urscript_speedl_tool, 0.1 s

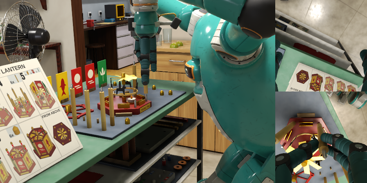R 15 259 1401, 4 100 -6, 54 -7 -84, 3, tips 0 -11 145, 12 7 146, -12 10 146. L 17 191 903, 0 100 -1, -9 -1 -100, 126, tips 0 75 145, 12 -74 147, -12 -74 147. Base. Camera 445, -1 26 97, 100 4 0

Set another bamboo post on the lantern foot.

speedl(in_tool([0.003, -0.001, 0.045, 0.00, 0.00, 0.00]), a=5) # right
rq_move(255) # right
set_thumb([0.000, 0.000, 0.000]) # right
set_index([0.000, 0.000, 0.000]) # right
set_middle([0.000, 0.000, 0.000]) # right
speedl(in_tool([0.000, 0.000, 0.000, 0.00, 0.00, 0.00]), a=5) # left
rq_move(0) # left
set_thumb([0.000, 0.000, 0.000]) # left
set_index([0.000, 0.000, 0.000]) # left
set_middle([0.000, 0.000, 0.000]) # left
set_base([0.000, 0.000, 0.00])
